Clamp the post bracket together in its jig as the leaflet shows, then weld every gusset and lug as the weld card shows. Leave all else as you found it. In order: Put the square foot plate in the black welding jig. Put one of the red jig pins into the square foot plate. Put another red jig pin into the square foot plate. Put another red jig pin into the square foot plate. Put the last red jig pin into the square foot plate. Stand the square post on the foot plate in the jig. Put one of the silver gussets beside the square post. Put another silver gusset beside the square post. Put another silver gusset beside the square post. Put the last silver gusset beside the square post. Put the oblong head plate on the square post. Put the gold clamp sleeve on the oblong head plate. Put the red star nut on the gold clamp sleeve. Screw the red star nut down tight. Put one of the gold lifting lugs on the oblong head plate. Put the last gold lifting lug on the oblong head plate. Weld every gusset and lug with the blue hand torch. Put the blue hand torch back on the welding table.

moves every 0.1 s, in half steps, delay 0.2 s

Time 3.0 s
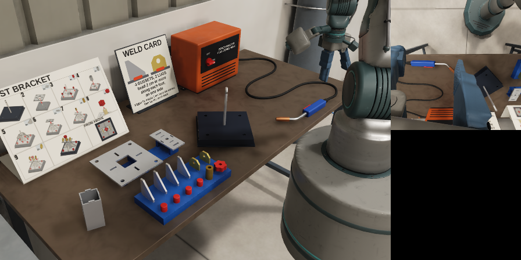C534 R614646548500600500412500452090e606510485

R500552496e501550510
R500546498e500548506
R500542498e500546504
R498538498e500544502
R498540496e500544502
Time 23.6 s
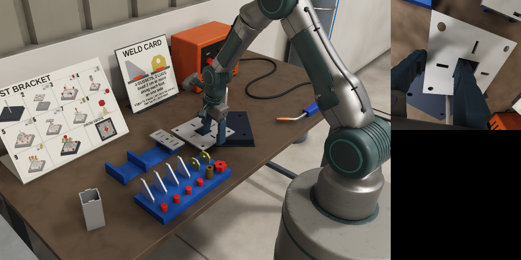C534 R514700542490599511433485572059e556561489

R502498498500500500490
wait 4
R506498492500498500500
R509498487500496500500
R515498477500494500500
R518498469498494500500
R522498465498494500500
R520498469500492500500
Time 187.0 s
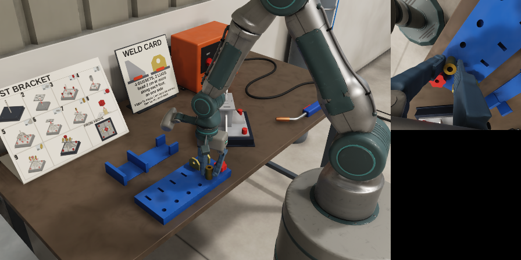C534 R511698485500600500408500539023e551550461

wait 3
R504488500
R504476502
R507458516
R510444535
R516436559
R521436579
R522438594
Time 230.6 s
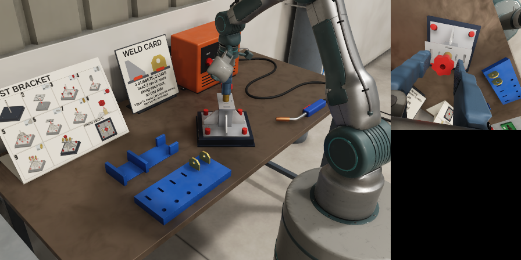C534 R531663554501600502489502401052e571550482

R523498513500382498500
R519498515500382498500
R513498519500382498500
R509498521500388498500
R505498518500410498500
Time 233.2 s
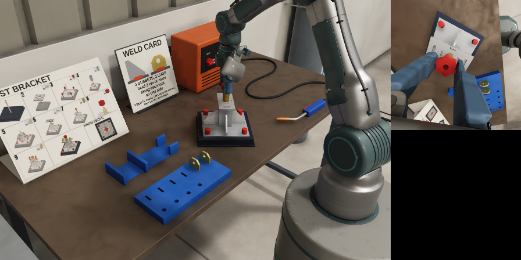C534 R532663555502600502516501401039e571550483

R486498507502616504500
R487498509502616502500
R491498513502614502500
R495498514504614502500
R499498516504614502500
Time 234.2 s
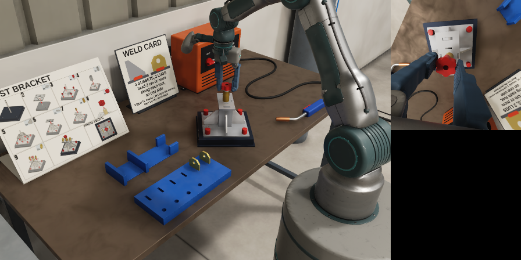C534 R527663562501600499410502543039e568555489

R506498502502550500500
R506498500502546500500
R508498500502554500500
R510498501502562500500
R510498499502566500500
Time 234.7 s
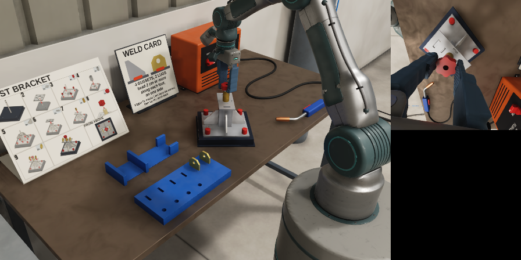C534 R529663564501600499452501588039e569556490

R512498499502568500500
R512498497502568500500
R512498497502566500500
R510498495502554500500
R508498494500540500500
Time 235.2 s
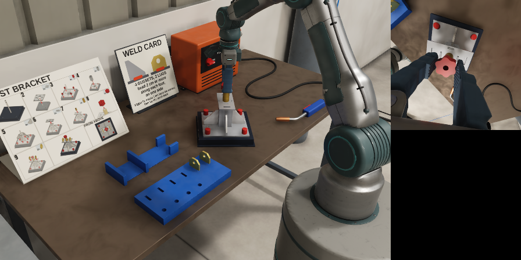C534 R532663565500600499502501600039e570555490

R506498494500524500500
hold
hold
hold
R502496496500502500513
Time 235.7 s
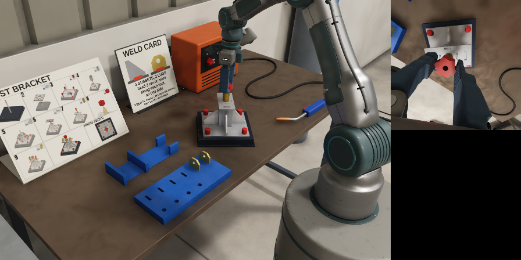C534 R533663565499600500536500593039e571554489

hold
hold
hold
hold
R500498496
R500498498
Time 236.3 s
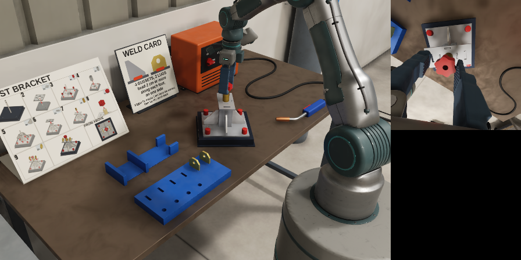C534 R533663565499600500536500593052e571554489

R502498500
R502498502
R502496502
hold
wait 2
R500488498
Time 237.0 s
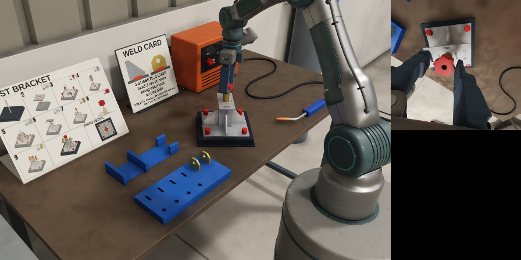C534 R534663565500600500537500593052e571555490

R500474498
R500452494500496500500
R499434488500488500500
R493424476500472500500
R486426463500456500466
R481452449500438500500
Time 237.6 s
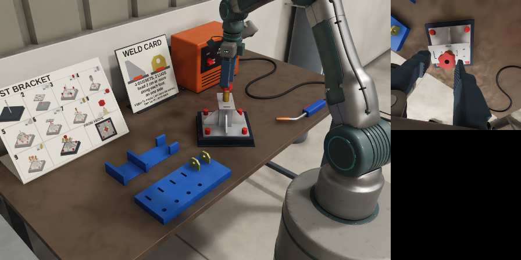C534 R534655565499600500533500594052e573552486

R478486441500426500500
R474522432500418500500
R474542430500414500500
R474554426500410500500
R474556428500410500500
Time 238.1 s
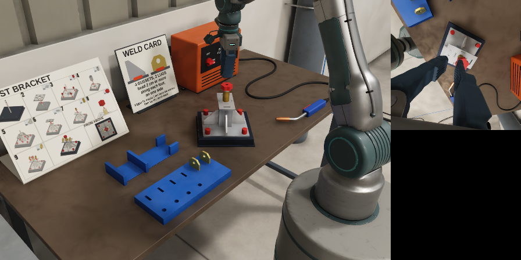C534 R528647552500600500477500597018e574546476

R474556426498410500500
R474556428498412500500
R474556428498412502500
R476556428500412502500
R476554426500410502500
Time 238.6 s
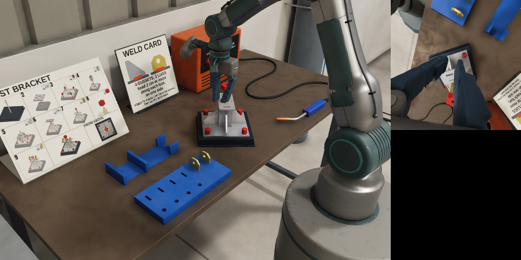C534 R521662533501600500413501550018e570545471

R474554426498410500500
R474554428498412500500
R474552430498414502500
R480546439498424502500
R485542449500438500500
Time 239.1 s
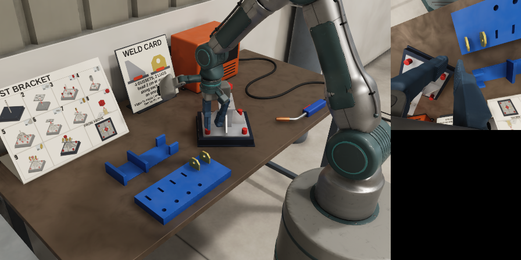C534 R515676517501600501402501478018e563546467

R490538465500458500500
R495534480498476502500
R498524492
R502514498
R502506500
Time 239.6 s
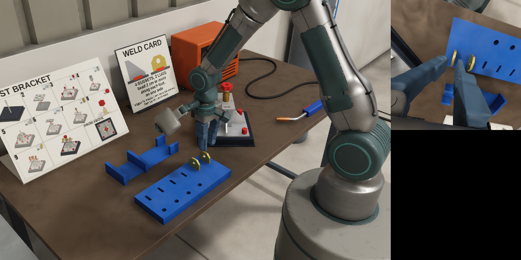C534 R510688504501600501429501430018e556549467

hold
hold
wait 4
R504498500
hold
hold
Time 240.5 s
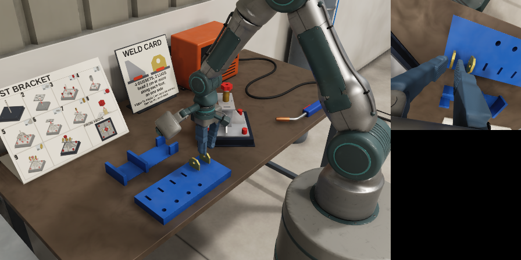C534 R510691503500600500430500428018e554550468

hold
R504506500
R506518502502498500500
R506528502
R506530502
R506522502
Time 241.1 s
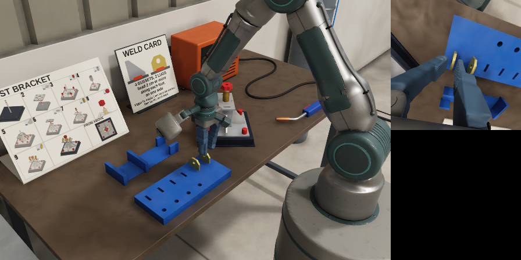C534 R510693504500600500430500428018e554551469

R506512502500500500500
hold
R504500500
R502498500500500500482
hold
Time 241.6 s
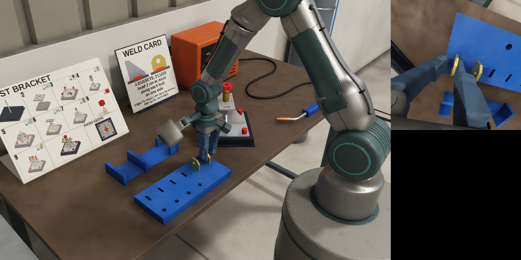C534 R511698505500600500431501428018e551554472

hold
hold
hold
R504496500
hold
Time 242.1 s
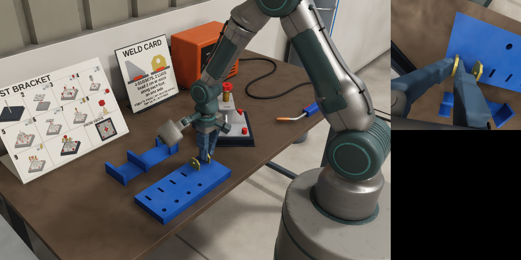C534 R511699505500600500431500428005e551554472

hold
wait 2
R504488500
R502476502
R498454508500498500500
R489438519500496500500
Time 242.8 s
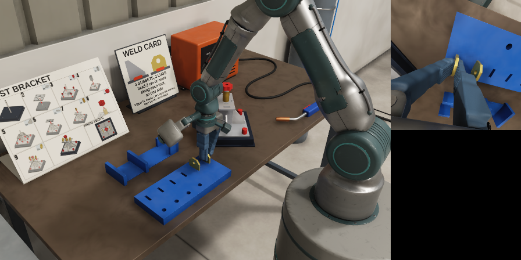C534 R511698505500600500431500428005e551554472

R480426535500492500500
R473424550500488500500
R480432569500482500500
R495444582500476500500
R512458593500472500500
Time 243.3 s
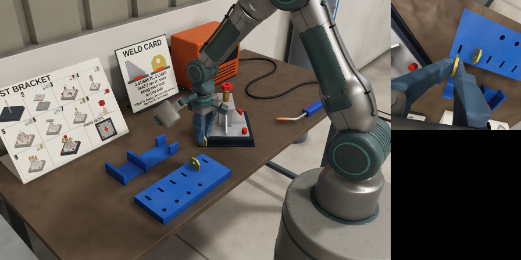C534 R508685510500600500434500425005e557549469

R526468600502470500500
R532474604502468500500
R534472604502468498500
R532472604502468498500
R532472604502468500500
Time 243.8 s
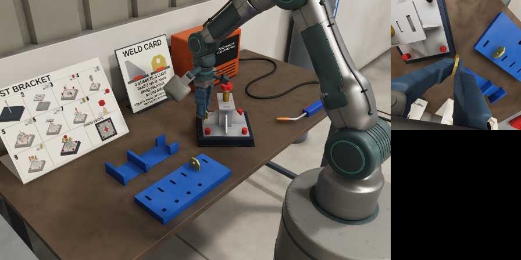C534 R509673533500600500454500411005e560552478

R534474604502468500500
R538474600502468500500
R547474587502470498500
R558476572502474498500
R559486546502480500500
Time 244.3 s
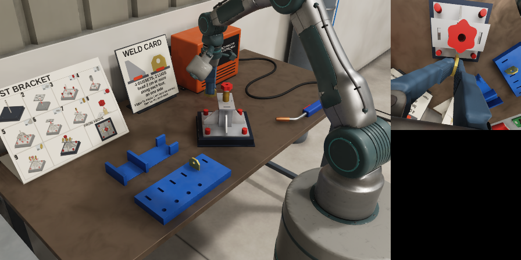C534 R518666563500600500485500401005e563559491

R555496523502486500500
R536510500
R517518489
R505518486
R501512490
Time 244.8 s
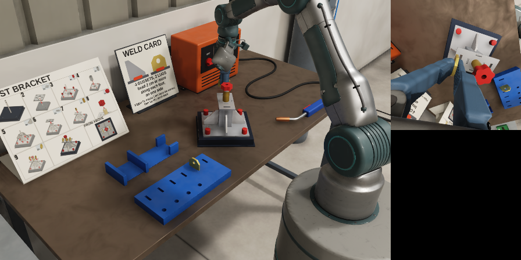C534 R531664574500600501501501400005e569560495

R500504492500498500500
hold
hold
hold
hold
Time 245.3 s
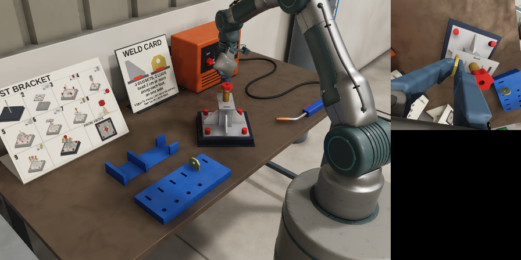C534 R532668572500600501502501400005e569560495

hold
hold
hold
R500498496
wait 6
R500500496498502500500
R500504492496502500500
R502510492
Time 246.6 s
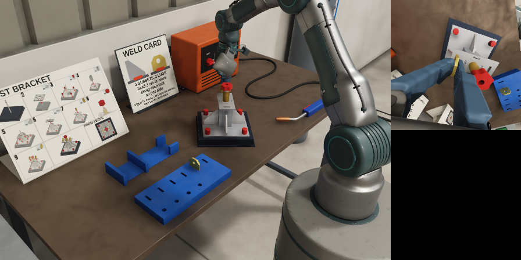C534 R531668572500600501502501400005e569560495

R502510494
R502508496
R500506498
R500504498
hold
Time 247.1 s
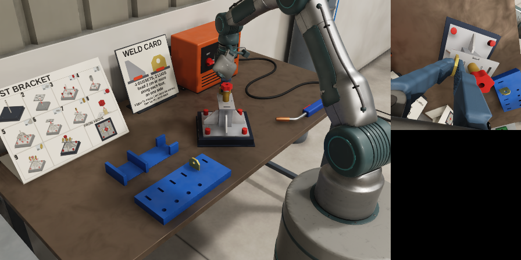C534 R532670571500600499501499400005e568561496

hold
R500498498500500500511
hold
hold
hold
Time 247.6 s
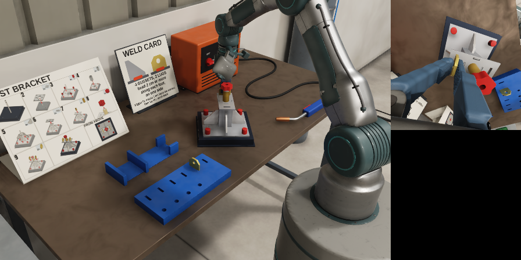C534 R531671571500600499501499400007e568561496

hold
R502498496
hold
R500498496
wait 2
R500488496
R502474496
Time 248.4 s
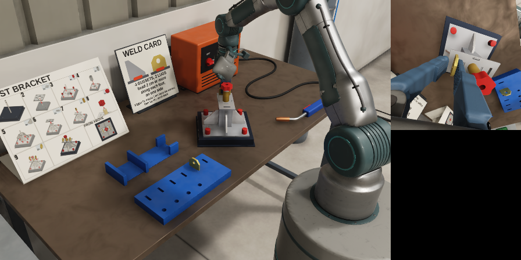C534 R531671571500600499501499400017e568561496

R502448496
R500430496
R497422490500504500500
R491428477500506500500
R483450455500512500500
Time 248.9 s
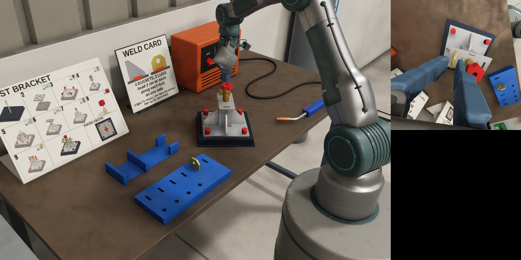C534 R531660570500600499501499400017e570558493

R474476430500520500500
R467500412500526500500
R462512402500528500500
R460520395500530500500
R460520395498530500500
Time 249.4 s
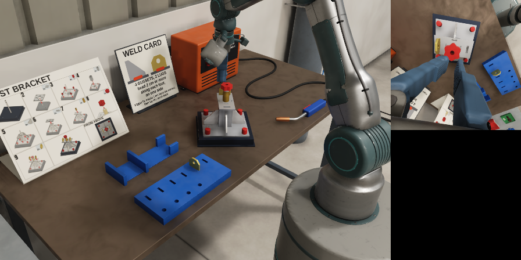C534 R525653555500600500484500401017e571550482

R462522398498528502500
R462526400500528502500
R464534402500528502500
R464544406500528500500
R467554412498526500500
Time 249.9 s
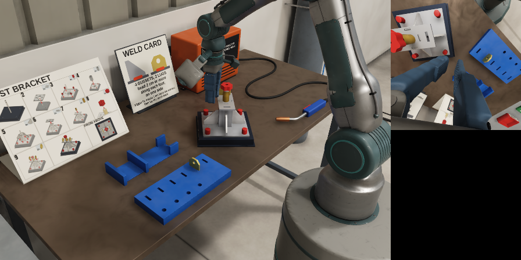C534 R515660528500600500459501409017e568544469

R469562416498524502500
R469564418500522502500
R471564418500522502500
R474562426500520502500
R480558441500518502500
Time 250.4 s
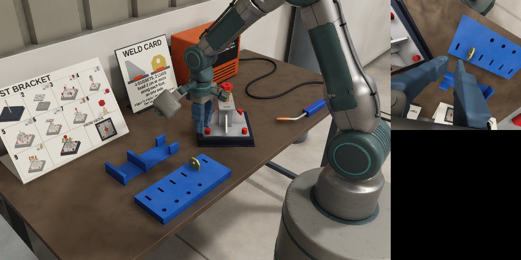C534 R506675506501600501439501421017e561545463

R488550461498512502500
R495540480
R500528492500502502500
R502516498
R502506498
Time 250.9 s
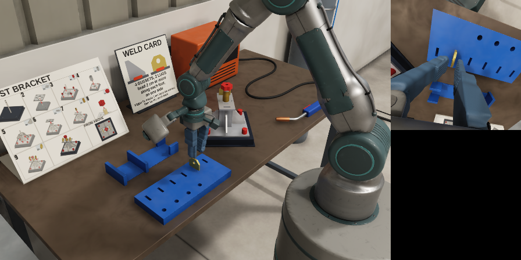C534 R501688495501600500430500428017e552550463

R502500500
hold
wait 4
R504496500
hold
hold
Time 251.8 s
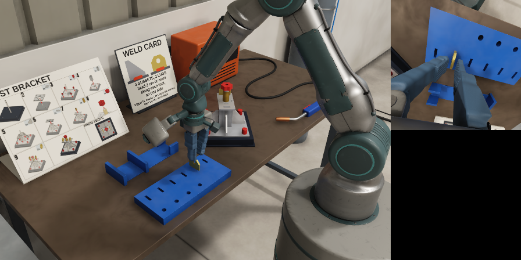C534 R501691495500600500430500428017e550551463

hold
R502508500
R502520502500498500500
R504528502
R506528502
R506522502
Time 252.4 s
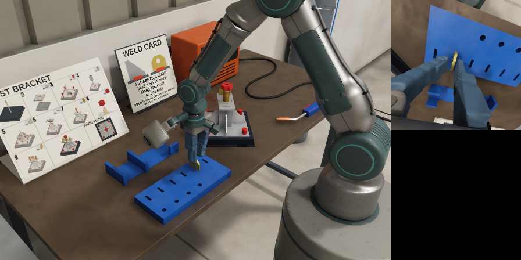C534 R501693495500600500430500428017e549552464

R506512502
R504504500
hold
hold
R502496500500500500483
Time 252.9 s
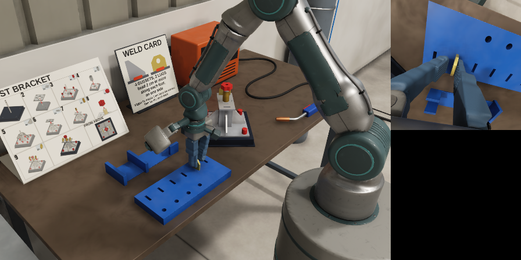C534 R502698496500600500431500428017e546554467

hold
hold
hold
hold
hold
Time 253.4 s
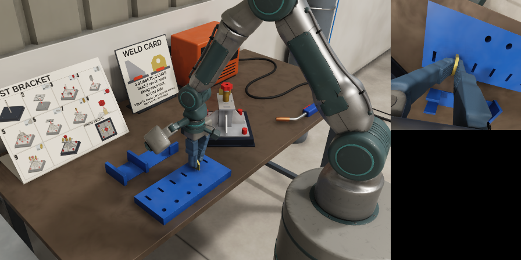C534 R502698496500600500431500428005e546555467

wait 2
R504488500
R504476502500502500500
R509460511500514500500
R517448521500530500500
R526444536500552500500
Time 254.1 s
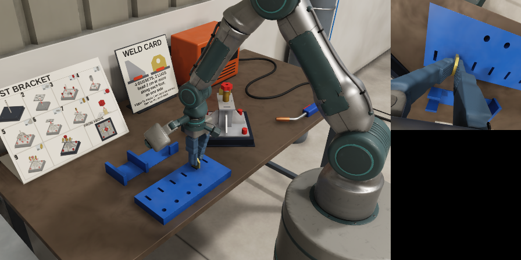C534 R502696496500600500430500428005e548554466

R533448550500572500500
R538454560500584500500
R542456565500590498500
R544456567502592498500
R544458567502592498500
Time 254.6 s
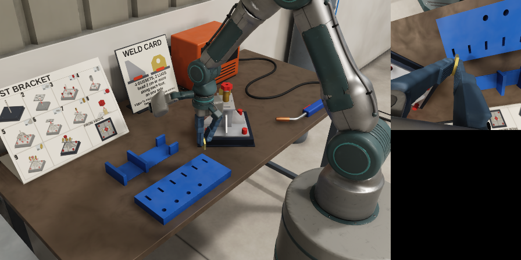C534 R510683508500600499402500480005e558548467

R542458567502592498500
R542458567502594498500
R542458567502594498500
R544458565502592500500
R542458567502592500500
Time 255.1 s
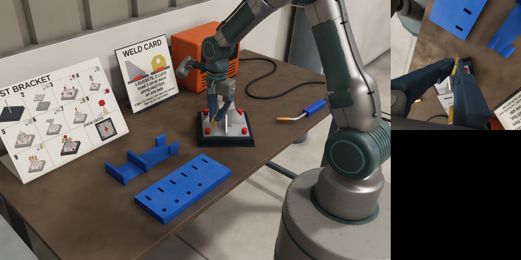C534 R520672526500600499420501561005e566546471

R542460565500590498500
R537470558500576498500
R529484552500560498500
R518504539502538498500
R508516529502520498500
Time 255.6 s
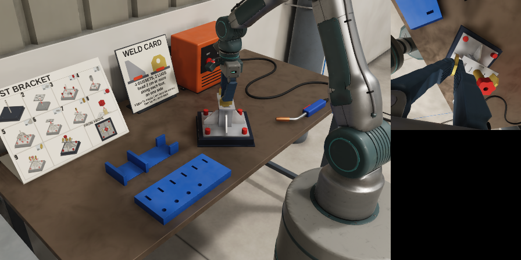C534 R530664542499600499485501599005e572546475

R503518516
R502512508
R500506502
hold
hold
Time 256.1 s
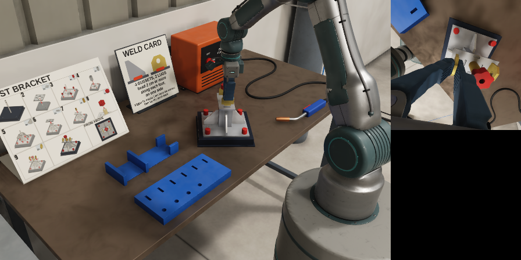C534 R532667548500600499498501600005e572549480

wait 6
R500498496
hold
hold
hold
hold
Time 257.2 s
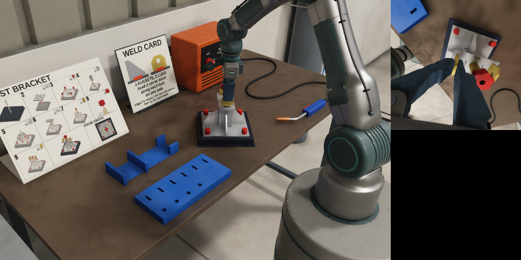C534 R532668548500600499498501600005e571549480

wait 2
R502500504502502502500
R502502506
R502508506
R500510502502500500500
R502510500
R502506498
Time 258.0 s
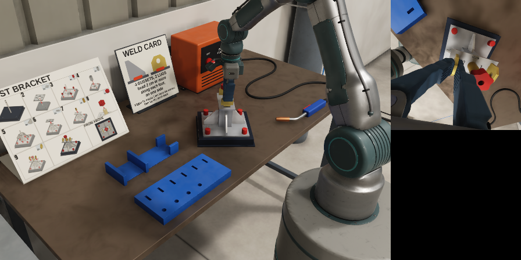C534 R532669549499600500499500600005e571549481

R500504498
R500500498
hold
hold
R502498498500500502511
hold
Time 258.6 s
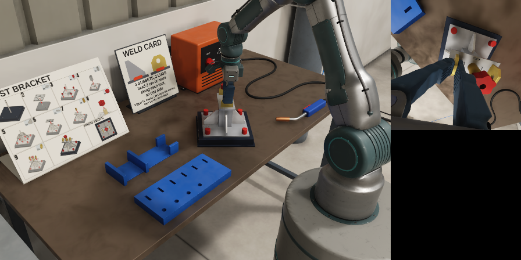C534 R532671549499600501499499600005e571550482

R502498498500500500500
hold
hold
R500498500
R500498502
hold
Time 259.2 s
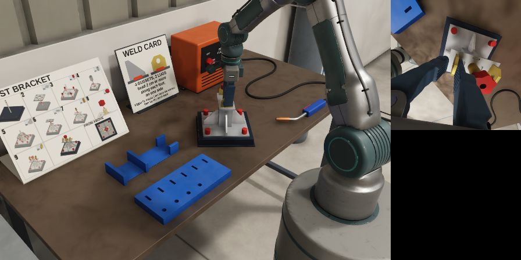C534 R532671549499600501499499600017e571550482

hold
R502486498
R502472498
R508450498500494500500
R516434499500486500500
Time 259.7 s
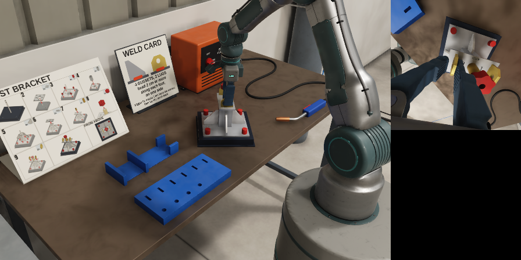C534 R532670550499600501499499600017e571550482

R534420500500468500500
R554416501500450500537
R572414502500432500500
R582416501500422500500
R584422503500418498500
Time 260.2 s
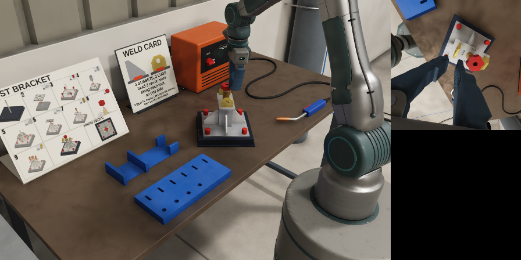C534 R538654550499600501477499597017e578544475

R584434505500416498500
R583464511498414498500
R585498517498412498500
R585534525500410498500
R584558529500408500500
